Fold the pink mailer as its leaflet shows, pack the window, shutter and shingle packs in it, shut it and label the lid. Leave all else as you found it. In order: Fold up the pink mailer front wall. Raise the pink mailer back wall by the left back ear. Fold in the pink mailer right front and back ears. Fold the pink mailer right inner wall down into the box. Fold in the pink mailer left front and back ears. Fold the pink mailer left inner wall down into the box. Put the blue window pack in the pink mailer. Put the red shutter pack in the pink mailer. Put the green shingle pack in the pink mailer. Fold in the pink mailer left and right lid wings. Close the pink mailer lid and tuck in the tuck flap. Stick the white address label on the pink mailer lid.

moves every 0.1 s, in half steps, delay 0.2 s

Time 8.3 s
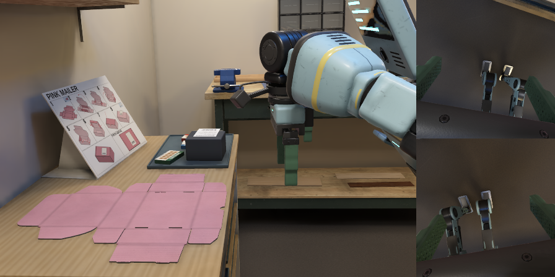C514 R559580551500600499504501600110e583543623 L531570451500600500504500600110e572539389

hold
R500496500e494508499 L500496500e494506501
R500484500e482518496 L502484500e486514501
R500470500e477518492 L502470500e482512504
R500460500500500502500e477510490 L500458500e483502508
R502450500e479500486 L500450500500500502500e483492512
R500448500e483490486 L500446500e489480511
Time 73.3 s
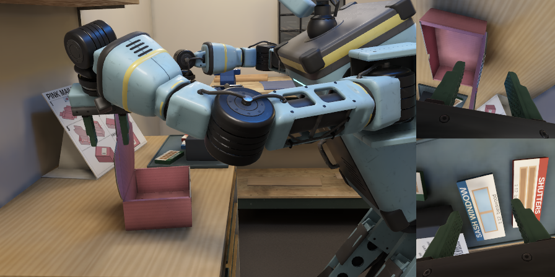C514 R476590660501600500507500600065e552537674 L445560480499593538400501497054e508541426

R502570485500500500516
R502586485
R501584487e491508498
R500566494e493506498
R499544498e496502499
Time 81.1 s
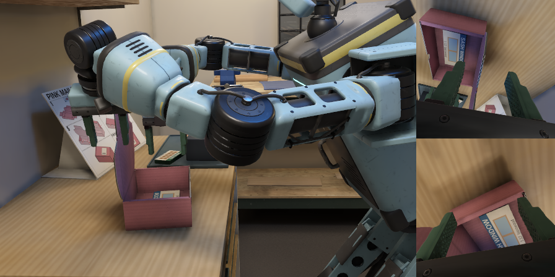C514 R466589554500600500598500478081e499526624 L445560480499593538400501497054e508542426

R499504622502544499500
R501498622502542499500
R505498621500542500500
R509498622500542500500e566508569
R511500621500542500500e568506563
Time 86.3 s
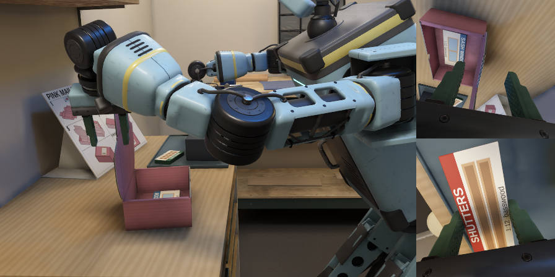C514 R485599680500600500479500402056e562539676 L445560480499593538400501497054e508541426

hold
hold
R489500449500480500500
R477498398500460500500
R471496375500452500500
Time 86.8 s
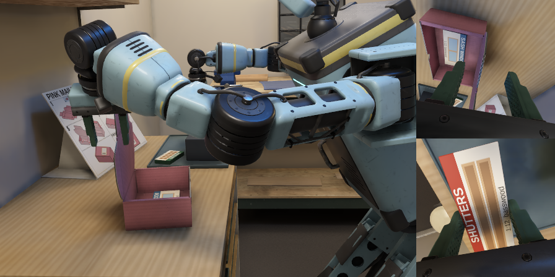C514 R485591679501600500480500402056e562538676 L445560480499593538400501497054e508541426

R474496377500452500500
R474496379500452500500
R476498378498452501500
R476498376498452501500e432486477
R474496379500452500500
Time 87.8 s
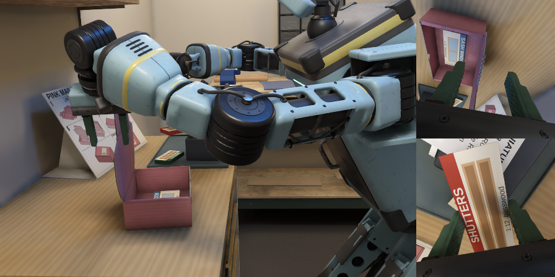C514 R472589616500600500561500421056e532535665 L445560480499593538400501497054e508541426

R478496378498456501500e425486427
R484498376498458501500
R490500376500462500500
R496502377501466502500
R500500376499468502500
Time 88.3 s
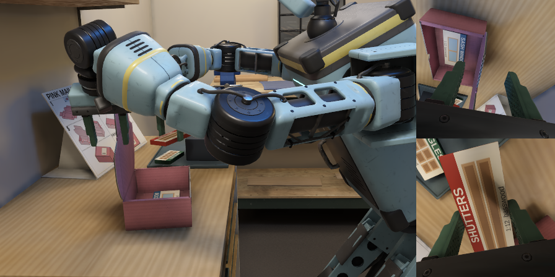C514 R466589583501600500588499453056e511533646 L445560480499593538400500497054e508541426

R504502375498470501500e455492406
R506502374500470500500e458496397
R507502376500470500500e466498395
R507504376498472501500
R503512379498472501500
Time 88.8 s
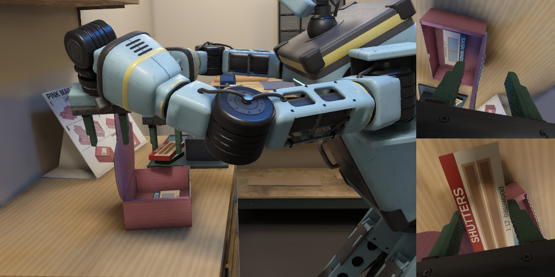C514 R466589549500600500598500481056e497532620 L445560480499593538400501497054e508541426

R504528389500474500500
R498562428500484500500
R490592470
R489588497498498501500
R494560502499500502514
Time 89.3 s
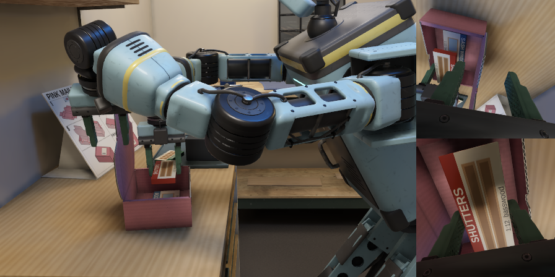C514 R467596520501600500600499504056e492537593 L445560479499593538400501497054e508541426

R499528502
R501510502500500500500
hold
hold
hold
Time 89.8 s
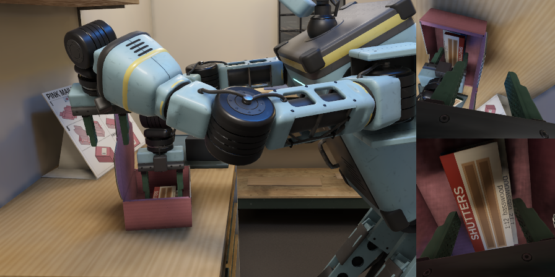C514 R466610519500600500600500505070e492544592 L445560480499593538400500497054e508541426

R504448501
R510400506
R509396535500504500500
R504426571500510500500
R496460602500514500500
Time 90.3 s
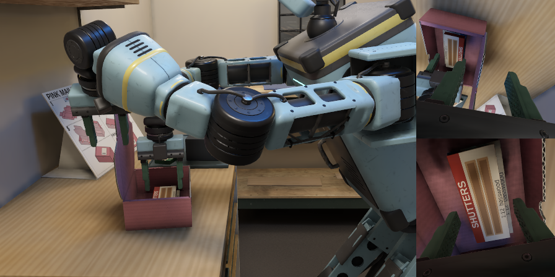C514 R467599520500600499600500505070e492539594 L445560480499593538400501497054e508541426

R494486619500516500503e517488605
R496498625501518498500e527492609
R496498625501518498500
R493498624500518500500
R493498624500518500500
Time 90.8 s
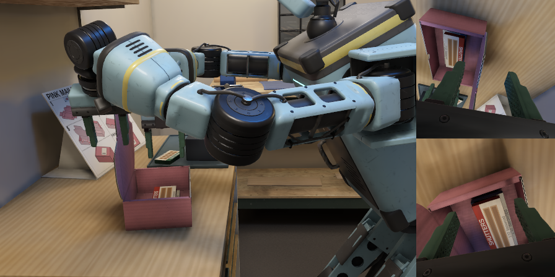C514 R466589546500600499600500492073e496533619 L445560480499593538400501497054e508541426

R489498623500516500500
R487498621502516499500
R480500621502518499500e551498567
R474498621500518500500e548496558
R468498620500518500500e541500545
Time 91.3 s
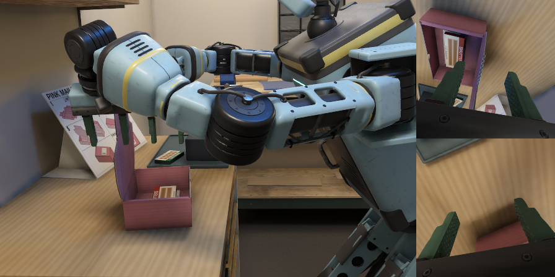C514 R464588580500600499597500476073e509534644 L445560480499593538400501497054e508541426

R467498610500516500500e531504533
R479498568500510500500
R494500524
hold
hold
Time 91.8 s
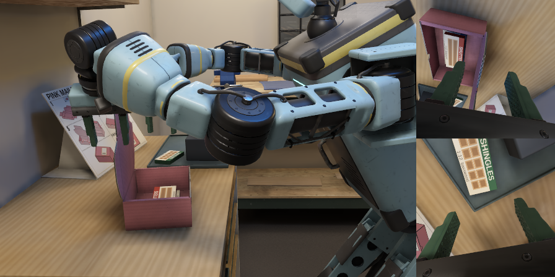C514 R457588609500600499593499462073e519534655 L445560480499593538400501497054e508541426

hold
hold
R507536525
R513574548500500500497
R514596552
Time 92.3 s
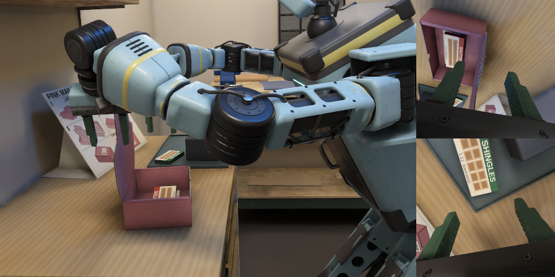C514 R457589609500600499593500463073e519534655 L445560480499593538400501497054e508541426

R510594539
R505578519
R502556506
R500530500
hold
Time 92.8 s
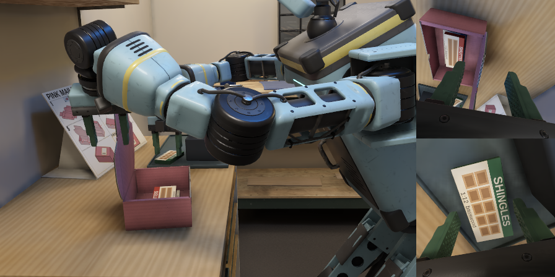C514 R460612619500600499593500463070e524544659 L445560480499593538400501497054e508541426

hold
R500498500500500500495
hold
R500500500500500500495
hold
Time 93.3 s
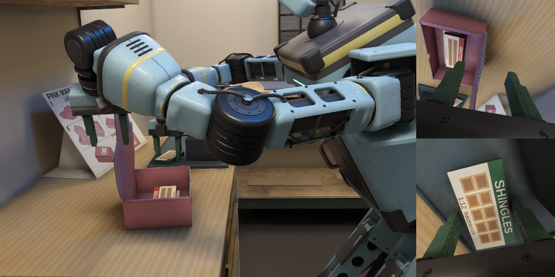C514 R460614619500600499593500463065e524544659 L445560480499593538400501497054e508541426

R500500500500500500495
hold
R500500500500500500495
hold
R500498500500500500495
R500482500500500500504e498486499
R500464500
